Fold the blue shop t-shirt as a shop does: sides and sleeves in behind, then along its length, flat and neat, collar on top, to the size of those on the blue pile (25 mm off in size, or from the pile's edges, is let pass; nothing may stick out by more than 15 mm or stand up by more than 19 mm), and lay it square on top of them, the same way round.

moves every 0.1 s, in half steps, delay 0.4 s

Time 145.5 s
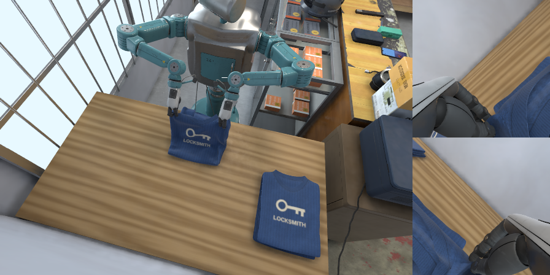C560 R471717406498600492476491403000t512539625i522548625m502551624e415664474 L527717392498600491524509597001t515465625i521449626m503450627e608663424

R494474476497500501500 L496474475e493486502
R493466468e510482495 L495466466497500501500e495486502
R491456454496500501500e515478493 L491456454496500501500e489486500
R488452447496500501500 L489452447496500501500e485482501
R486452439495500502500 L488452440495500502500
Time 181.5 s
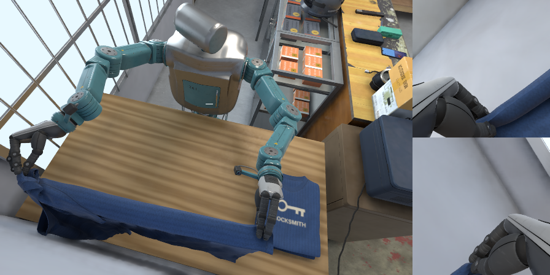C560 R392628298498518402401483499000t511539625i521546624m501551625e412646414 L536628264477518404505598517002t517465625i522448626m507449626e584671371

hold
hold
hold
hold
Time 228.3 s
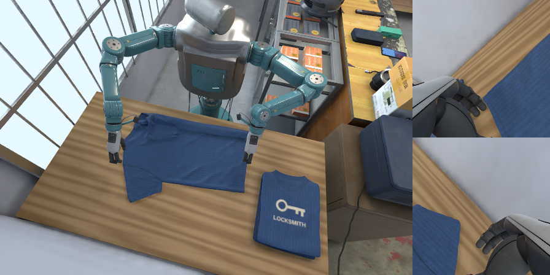C560 R412726351500600497483497401047t515516624i521578625m504578625e404664450 L556732357500600500516500599047t515484624i521422626m504422625e625675418

B522504500
hold
hold
hold
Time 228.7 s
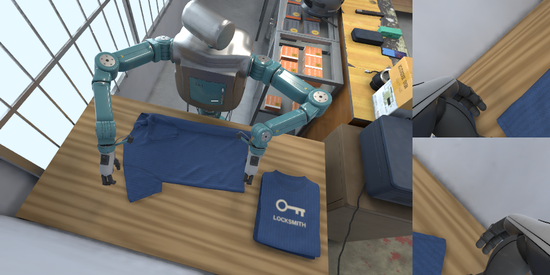C560 R410726328500600497483497401047t515516624i521578625m504578625e402664427 L554732334500600500516500599047t515484624i521422626m504422625e623675395

hold
hold
hold
hold
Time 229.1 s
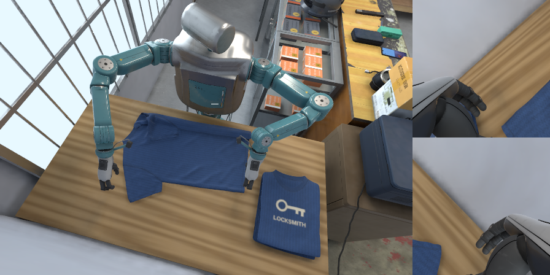C560 R410725325500600497483497401047t515516624i521578625m504578625e401664421 L554732331500600500516500599047t515484624i521422626m504422625e623675389

hold
R503504497t500501500i500499500m500499500 L499504497t500499500i500502500m500501500
R507510492t500505500i500495500m500495500 L498508495t500495500i500505500m500505500
R514520486 L497516490i500505500
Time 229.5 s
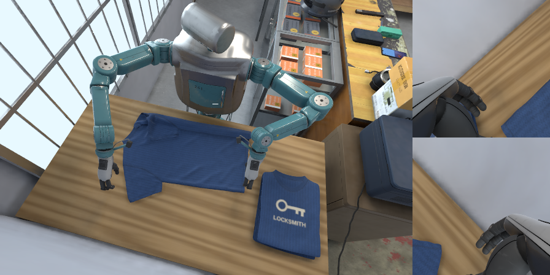C560 R410726325500600497483497401047t515516624i521578625m504578625e401664421 L554732331500600500516500599047t515484624i521422626m504422625e623675389

R520528480502498501500t500505500i500495500m500495500 L495522485t500496500i500504500m500505500
R524534475t500509498i500495499m500497499 L492530482502498501500t500497500i500503500m500501500
R527540474503498499500t500501500i500499500m500499500 L492534480t501486498i500510498m500504499
R527546472503498499500t500507499i500495500m500497500 L494538481t500499500i500502500m500501500
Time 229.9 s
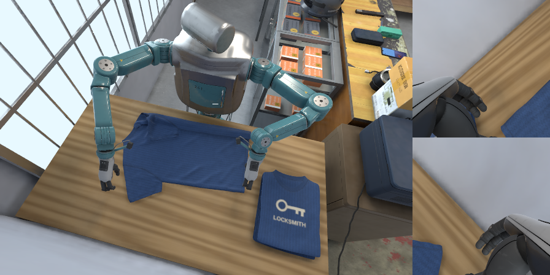C560 R411727324500600497483497401041t515519625i521575625m504575625e402664420 L554733330500600500516500599042t515482624i521425626m504425625e623676389

R525550471502498501500t500497501i500501501m500500501 L494540481500498500500i500498500
R522554474502498501500 L494544483t499505501
R519556477m500501500 L494544487
R514554484502498501500 L496544492
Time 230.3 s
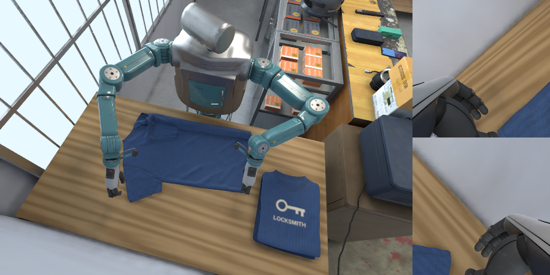C560 R416735319500600499485499401032t515524624i521571625m504572625e407669414 L552740326500600501515499599027t516473624i521433625m504429625e620678386

R510552489 L498542493500500500500e488510491
R506548489 L501538496
R503542492501500498500 L501530498
R501530496 L500522500
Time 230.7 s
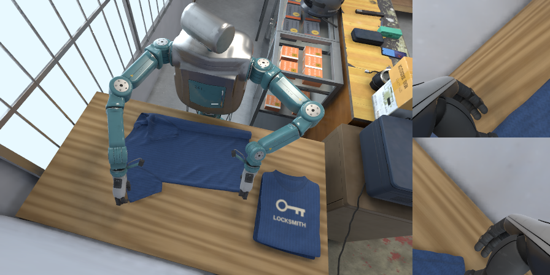C560 R421747314500600500486500401034t515523625i521571626m504571625e415679408 L551749323500600501514499599034t515478624i521429625m504429625e616682383

R501518498 L498514499
R501510498
R501506498502500501500 L500504500
Lt501500500
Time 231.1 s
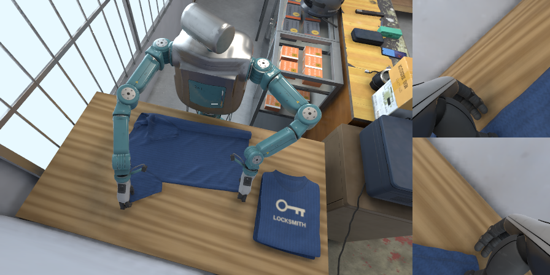C560 R422756312501600501487501401034t515522625i521571626m504571625e421687405 L551757322500600502514498599034t515478624i521429625m504429625e614684382

hold
Rt500504500i500496500m500497500 Lt501496500i500502500m500502500
R501504503t500507500i500494500m500495500 L501504503t501495500i500504500m500504500
R501504504i500494500m500495500 L502504505t501495500i500504500m500504500
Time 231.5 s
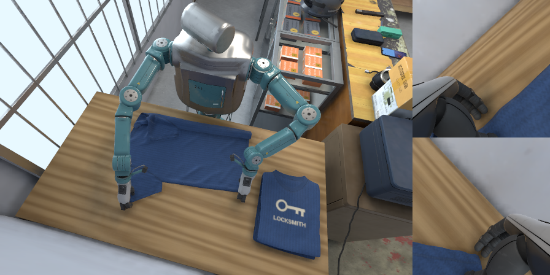C560 R422757312501600502487502401035t515522625i521571626m504571625e423689404 L551757322500600501514499599034t514478624i521429625m504429625e614685382

R500504506t501506500i500494500m500495500 L502504505t501495500i500504500m500504500
R500506506t501506500i500494500m500495500 L501504504t500495500i500504500m500505500
R500506506t500506500i500493500m500495500e492488504 L501504504t500495500i500504500
Rt500506500i500493500m500495500 L502504507t501495500i500505500m500505500
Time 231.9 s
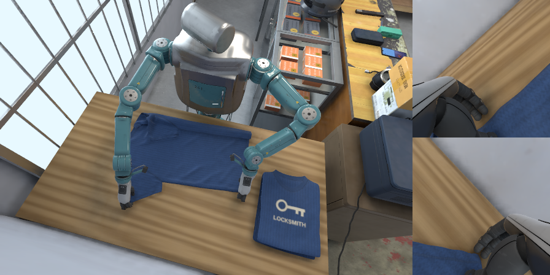C560 R422757312501600502487502401028t514525625i521567626m504568625e423689404 L551757323500600502514498599029t514475624i521431625m504431625e614685382

R501506504t500506500i500493500m500495500 Lt501495500i500505500m500505500
R500506506t500507499i500493499m500495500 L501504504t501495500i500505500m500505500
R498506506t501507499i500493499m500495500 L501504504t500495500i500505500m500505500
R500506506t501507500i500494499m500495500 L502504507t501495500i500505500m500505500
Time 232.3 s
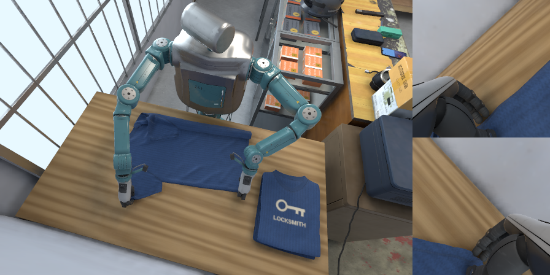C560 R422757313500600502487502401015t515530625i521559626m504562625e421687405 L551757324500600502514498599019t514471625i521436625m504437625e615685382

R500506506i500495499m500494500 L502504507t501494500i500505500m500505500
R500506506t500507500i500495499m500494500 L502504505t501494500i500506500m500505500
Rt500507499i499497499m500494499 Lt500494500i500507500m500505500
Rt501510497i498492497m500496498 Lt500492500i500508499m500506500
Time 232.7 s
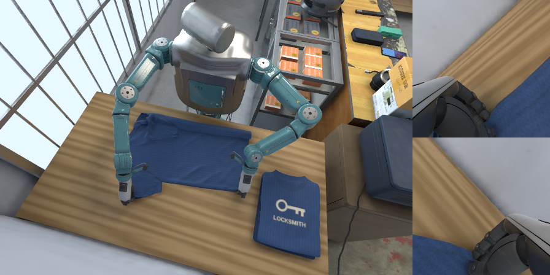C560 R422757314501600502487502401003t515536625i521552626m504556626e420686406 L551757325500600501514499599008t514466625i521442626m504443625e615685383

Rt503526489i497482492m501491495 Lt501496499i500508498m500506499
Rt505539479i497473486m501487492 Lt502487496i499510497m501505498
Rt506543475i496471484m501486491 Lt503471488i498520491m501510494
R499506502t506543476 Lt506458479i496527486m501514492
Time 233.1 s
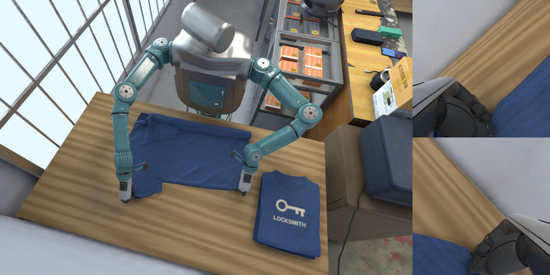C560 R423757315501600502487502401000t515538626i522552626m504551627e418685406 L552757326500600501514499599001t514463626i521446627m504448626e616685383

R499500504m500486492 L501504503t507455475i497529484m501515491
R500492506 L501500503
R501478509 L501494504
R502462513 L502488507
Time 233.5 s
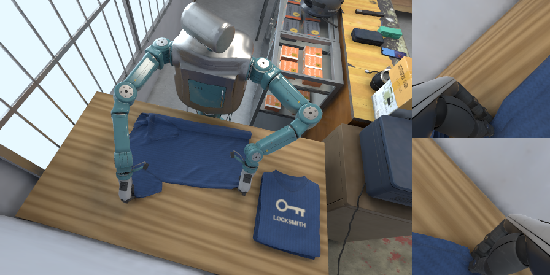C560 R423757315501600502487502401000t515539625i522552626m505550625e418685406 L551757326500600501514499599000t514462626i521448626m504449626e616685383

R500450517 L501482509
R503446522 L500478511
R503442527500500500500 L502476511
R504438531e473444526 L503474514
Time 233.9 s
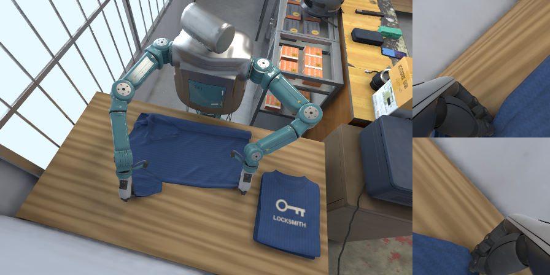C560 R423754317500600502487502401000t515539625i522552626m504549625e416682407 L552756327500600502514498599000t515462626i522449626m505449626e616685384

R504438536 L503476516503500499500
R506440541503500499500 L503476516
R506446543504500499500 L502480518503500499500
R507448545504500499500 L501482520504500499500
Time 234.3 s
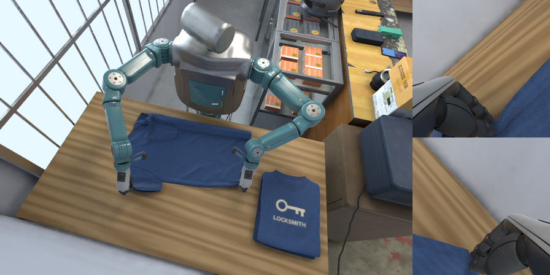C560 R423742322500600501486501401000t515539625i522552626m504549625e410673412 L552752329500600501513499599000t515462626i521449626m505449626e618683385

R507452545 L502482518
R506458543503500499500e481468534 L503484516
R504466536e488470527 L503488516
R504472531503500499500 L502490513503500499500
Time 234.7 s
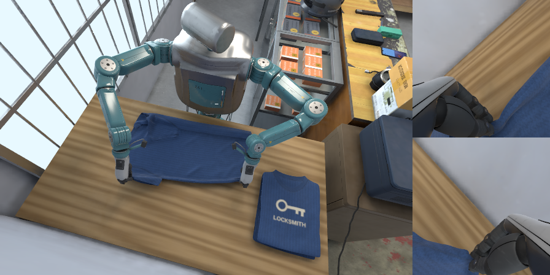C560 R424730330500600503486503401000t515539625i522552626m504549625e404662419 L552747333501600503513497599000t515462626i521449626m505449626e620681387

R503482522 L501494509
R502486513502500501500 L501494504
R502494507
hold
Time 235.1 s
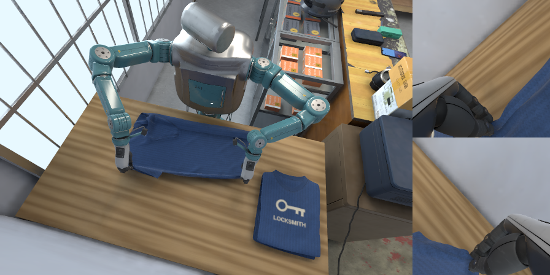C560 R426721339501600504486504401000t515539625i522552626m504549625e400655426 L553744336501600504513496599000t515462626i521449626m505449626e622680388

hold
hold
R500500500
hold
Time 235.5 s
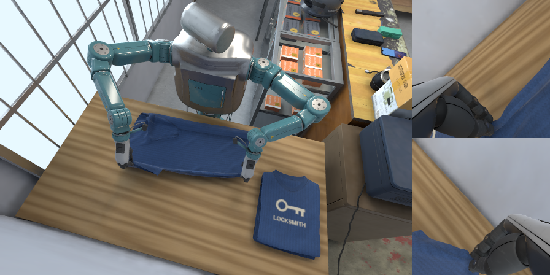C560 R426719342501600505486505401000t515539625i522552626m504549625e399653429 L553743337501600505513495599000t515462626i521449626m505449626e622679389

R499500502
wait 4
B499500500
B491499500
B477497500
B463496500
B456495499
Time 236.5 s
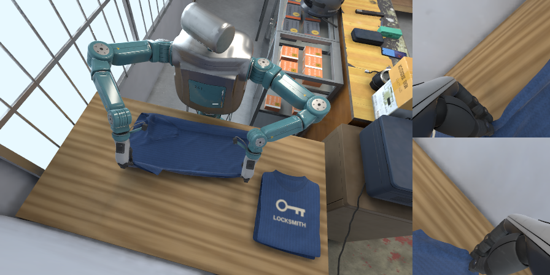C560 R426719342501600505486505401000t515539625i522552626m504549625e399653429 L553743337501600505513495599000t515462626i521449626m505449626e622679389

B459496499
R501502498 B471497500
B488499500
hold
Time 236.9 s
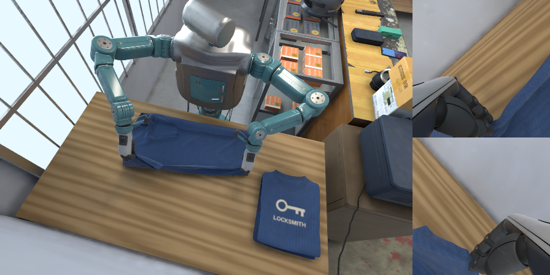C560 R427719354501600505486505401000t515539625i522552626m504549625e400653438 L555743349501600505514495599000t515462626i521449626m505449626e624679397

hold
hold
hold
hold
